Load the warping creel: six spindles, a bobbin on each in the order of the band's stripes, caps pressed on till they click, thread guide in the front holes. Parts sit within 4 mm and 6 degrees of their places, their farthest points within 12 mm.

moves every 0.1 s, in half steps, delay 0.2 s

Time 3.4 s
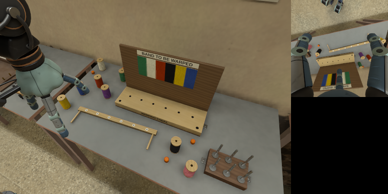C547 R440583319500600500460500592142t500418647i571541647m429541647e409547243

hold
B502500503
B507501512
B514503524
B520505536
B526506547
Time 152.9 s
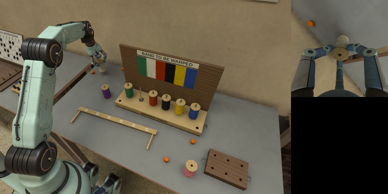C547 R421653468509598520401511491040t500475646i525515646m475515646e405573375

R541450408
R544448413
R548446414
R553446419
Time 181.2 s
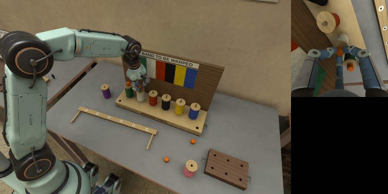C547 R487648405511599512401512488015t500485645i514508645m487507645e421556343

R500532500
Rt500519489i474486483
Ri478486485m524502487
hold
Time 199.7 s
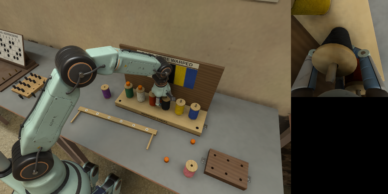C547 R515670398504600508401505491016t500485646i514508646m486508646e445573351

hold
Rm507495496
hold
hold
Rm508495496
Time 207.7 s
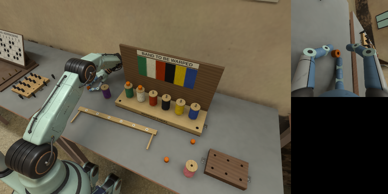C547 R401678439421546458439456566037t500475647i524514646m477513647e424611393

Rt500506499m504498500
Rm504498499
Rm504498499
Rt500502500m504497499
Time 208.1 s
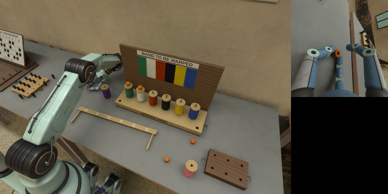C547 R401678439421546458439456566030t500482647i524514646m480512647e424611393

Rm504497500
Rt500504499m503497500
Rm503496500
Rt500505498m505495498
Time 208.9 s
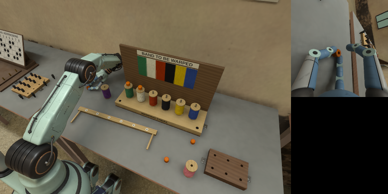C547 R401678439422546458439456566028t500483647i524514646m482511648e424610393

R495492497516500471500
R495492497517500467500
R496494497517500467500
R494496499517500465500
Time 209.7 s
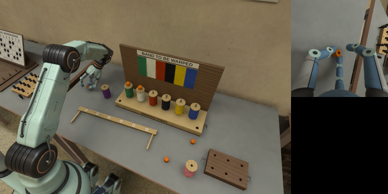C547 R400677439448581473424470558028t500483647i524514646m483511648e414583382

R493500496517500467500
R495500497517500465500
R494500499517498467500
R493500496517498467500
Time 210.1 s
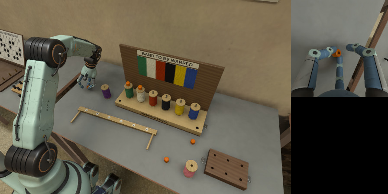C547 R399678438469594484418483555028t500483647i524514646m483511648e407573374

R493502496517500465500
R495502497517500465500
R495502497517500469500
R496502497510500480500
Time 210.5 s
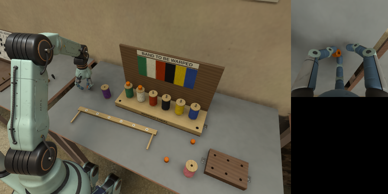C547 R398678438494600497415497553028t500483647i524514646m483511648e401567368

R498500500
hold
hold
R500502500
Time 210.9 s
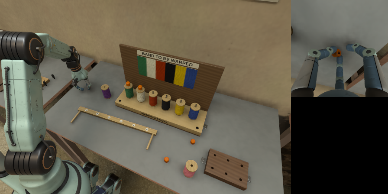C547 R398678438507600503415504553028t500483647i524514646m483511648e399565367

R500504500
R500506500500500502500
R498506498
R496504497500500502500
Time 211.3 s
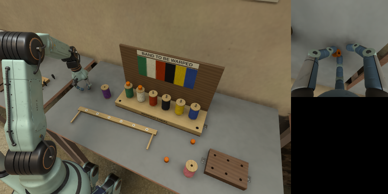C547 R398679438506600503415504553028t500483647i524514646m483511648e399566367

R495502497500500502500t500499500m503497498
R496504497500500502500m504496498
R498504500500500502500m504494497
Rm505493497
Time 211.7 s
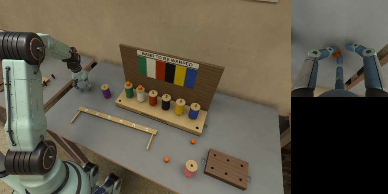C547 R397680438505600503415503553028t500482647i524514646m483511648e399566367

R500500500t500504499m505493497
Rt500506498m505493497
hold
Rt500502499m501500500
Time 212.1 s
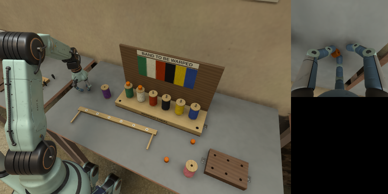C547 R397680438504600503415502553028t500480648i524514646m484509647e399566367

Rt500501500m501500500
Rt500498500i501501500m499500500
Rt500496500i503502500m497500499
Rt500495500m496501499
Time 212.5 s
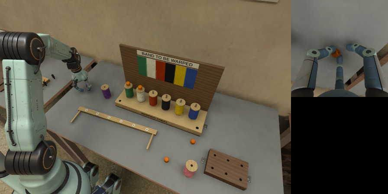C547 R397680438504600503415502553029t500480648i524514646m484511647e399566367

Ri499500500
Rt500496500i496498500m496502500
Rt500498499i495497500
R500500500497500504500t500499499
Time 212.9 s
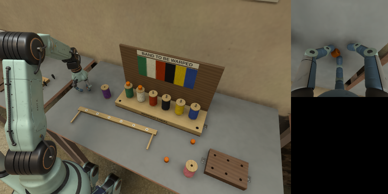C547 R397680438504600503415502553036t500475648i526515646m481511646e399566367

R502498500491500513500t500501499
R505498503487500524500
R507496504484498529500
R505496503484498529500
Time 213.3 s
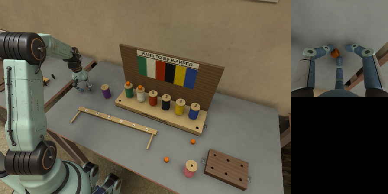C547 R397680438498600498415499553035t500474647i522513646m478512647e401568369

R505496505484498529500
R505498503482498529500
R507500504481498531500
R507500504483498531500
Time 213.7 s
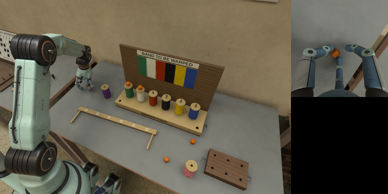C547 R398679438474595484416486553034t500475646i522513646m478512647e406574375

R507500504483498531500
R505500503484498529500
R505502503484498529500
R507502504484498529500
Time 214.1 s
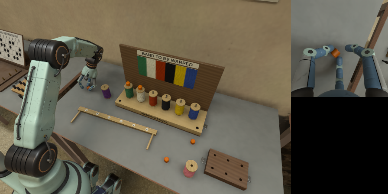C547 R399678438456586474419475554034t500475646i522513646m478512647e412583382

R507504504484500529500
R505504503482500529500
R505504503482498529500
R505506503484498529500
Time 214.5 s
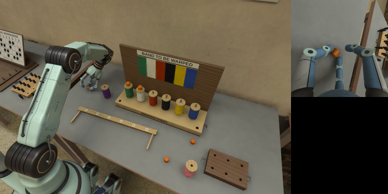C547 R399678439439570464426465557034t500475646i522513646m478512647e418596389

R505506503484498529500
R505506503484498527500
R504504501490500518500
hold
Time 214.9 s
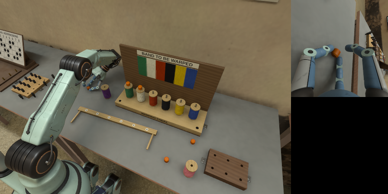C547 R400678439427551455433457560034t500475646i522513646m478512647e423612394

hold
hold
R500502502
R498504502
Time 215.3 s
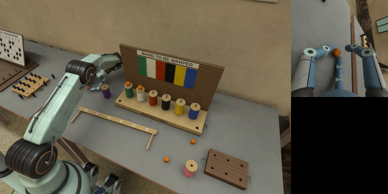C547 R401678439424545453435455562034t500475646i522513646m478512647e423614394

hold
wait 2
Rt500504501m503498501
hold
Rt500505500
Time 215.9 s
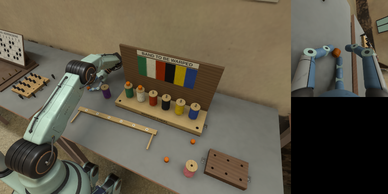C547 R400679440424545453435455562034t500475646i522513646m478512647e423614395

Rt500505499m505498499
Rm505498499
Rt500504500m505497499
Rt500505499m505496498
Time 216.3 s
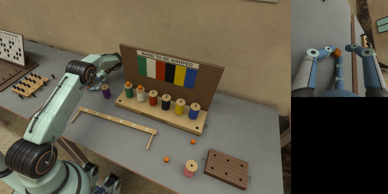C547 R400679440424545453435455562028t500480647i522513646m482511647e423614395

Rt500506499m505495498
Rt500508498m505493497
Rm504492497
Rt500508497m504491497
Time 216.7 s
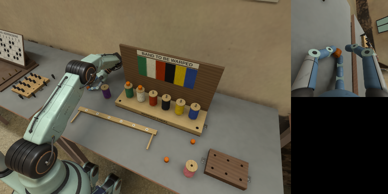C547 R400679440424545453435455562026t500482647i522513646m484511647e423614395

Rt500507496
hold
R500496500503500495500
R500492500506500489500
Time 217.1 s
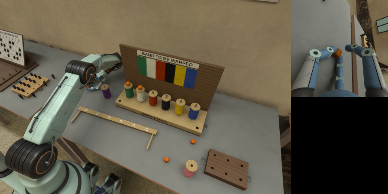C547 R400679440424545453435455562026t500483647i522513646m482511648e423614395

R496490497512500480500
R495492497516500473500
R495492497519498469500
R496496497519498469500
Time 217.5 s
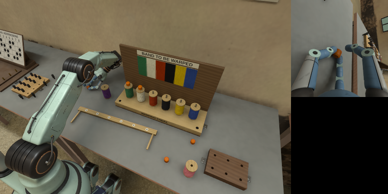C547 R400678439429556457431459559026t500484646i522513646m482511648e421603391

R496496497521500469500
R495496497521500469500
R495496497519500469500
R495498497519500469500
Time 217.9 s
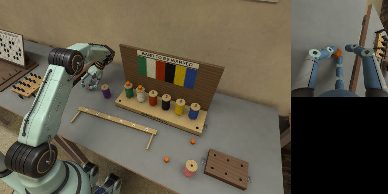C547 R400678439445576466422467554026t500484646i522513646m482511648e415588385

R496498499519500469500
R495498497519500469500
R495500497519500469500
R495502497519500467500
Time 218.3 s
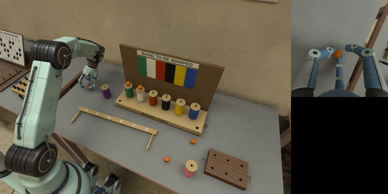C547 R399678439466592480415480550026t500484646i522513646m482511648e409577378

R495502497519500469500
R493502496519500469500
R495504497519500469500
R495506497518500471500
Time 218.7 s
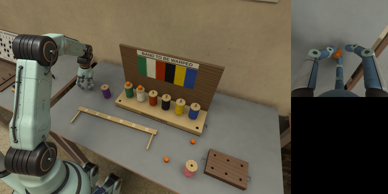C547 R399679438486599491413492548026t500484646i522513646m482511648e403569371

R496504497512500482500
R496504497
R498504500
R498504500498500502500
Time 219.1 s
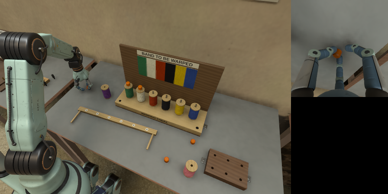C547 R398680438502600502412501548026t500484646i522513646m482511648e400566367

R496504497497500504500
R498504498497500505500
hold
hold
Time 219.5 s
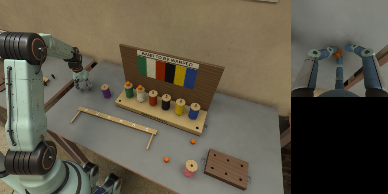C547 R397680438501600501412500548026t500484646i522513646m482511648e400567368

hold
Rt500499500m502499499
R500500500t500501500m501500500
Rt500498500i502501500m498501500
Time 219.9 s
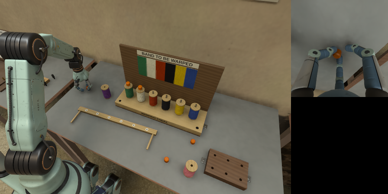C547 R397680438500600500412500547026t500484646i522513646m482511648e400567368

Rt500497500i504502500m496501500
Rt500496500i502501500m496501500
Ri498499500
Rt500496500m498501499
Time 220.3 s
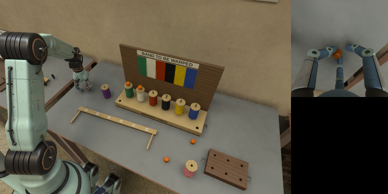C547 R397680438500600500412500548031t500481646i524514646m480512648e400567368

Rm500500499
R500500502t500497500
R501500504
R505500505
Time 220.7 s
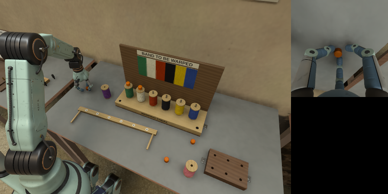C547 R397680438500600500412500548033t500476647i521512646m478513647e400567368

R507500507m501499499
R505500507
hold
hold
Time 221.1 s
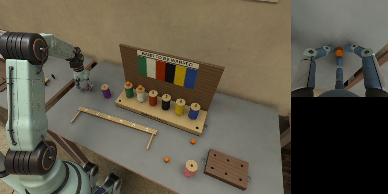C547 R398680439500600500412500548033t500475647i521512646m479512647e400567369

hold
R500500498t500505500i496498500m504498500
R501500496
R501500496t500505500i496498500
Rt500505500i496498500m504498500
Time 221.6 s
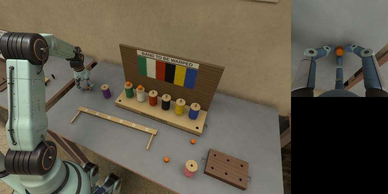C547 R398680439500600500412500548026t500480647i518511646m482511646e401567369

Rt500505500i496498500m504498500
Rt500505500i496498500m504498500
Rt500501500i499499500m501499500
Rt500505498i494496497m506496497
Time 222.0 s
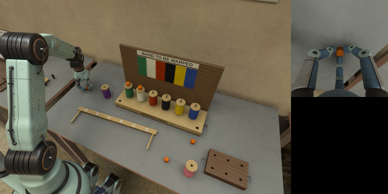C547 R399680439500600500412500548019t500484647i516510647m484510647e401567369

Rt500510495i487492493m513492493
Rt500514492i483489489m518490489
R502496498i484490490m517490490
R509472496
R518444489498504500500
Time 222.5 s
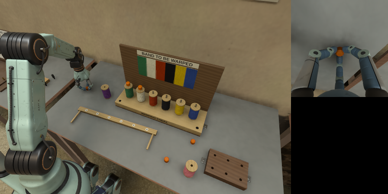C547 R399680439500600500412500548016t500485646i514508646m486509646e401567369

R541428478500516500500t500513494
R562428466500528500500
R575434460498534500500
R582438459498538500500
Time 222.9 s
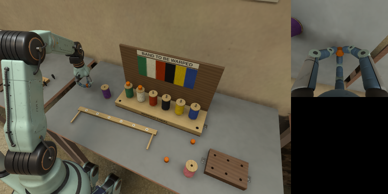C547 R405668435500600500416499554016t500485646i514508646m486508646e403561359

R586444458500538500500
R590448457500536498500
R592452458498536498500
R592456460498536500500
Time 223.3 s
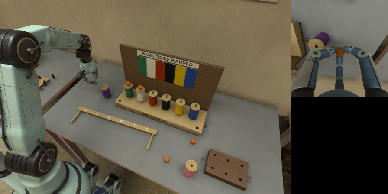C547 R426654424499600501437499577016t500485646i514508646m486508646e407555348

R594460460498538500500
R596462460498538500500
R598466461498536498500
R599468463500536498500
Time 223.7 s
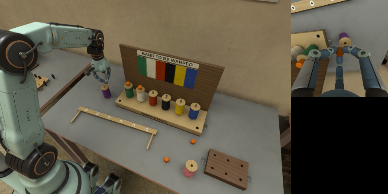C547 R443646417499600500458500591016t500485646i514508646m486508646e410553343

R601472463500536498500
R601476463498536500500
R601480463498536500500
R603482464498536498500
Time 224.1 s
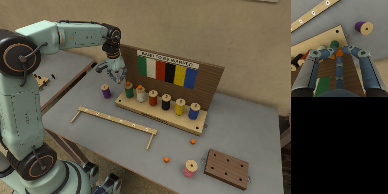C547 R464639408499600501483499599016t500485646i514508646m486508646e415554342

R603486466498536498500
R603490466500536498500
R605494466500536498500
R603498466500536500500
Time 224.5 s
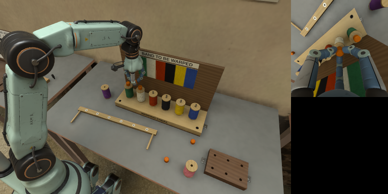C547 R487635401499600500511500599016t500485646i514508646m486508646e425558345

R603504466498534500500
R601508465498532498500
R585510472500520498500
R564512478
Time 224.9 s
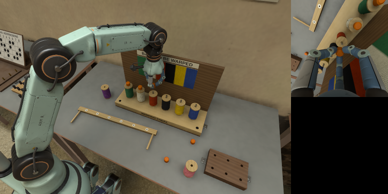C547 R509635393499600500536501593016t500485646i514508646m486508646e440567347

R535508489
R511502496
hold
hold
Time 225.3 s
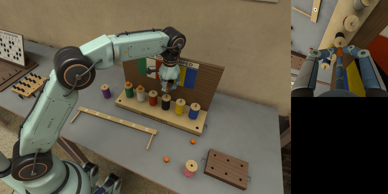C547 R521637389499600500542500591016t500485646i514508646m486508646e446571347

R498522502498500502500
R495540503
R495534503
R498520500
